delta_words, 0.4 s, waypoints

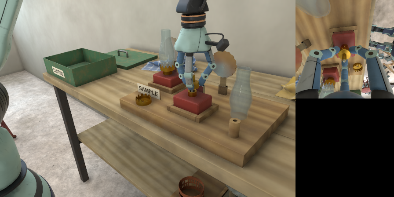R 105 245 575, 0 100 0, -99 0 -13, 28, tips 0 -23 146, 19 10 146, -20 11 146. Base. Camera 370, -4 44 90, 100 8 0

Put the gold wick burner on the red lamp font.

R down 6 tipaway 0 close 15t500509496i490494495m511494496 B500500500
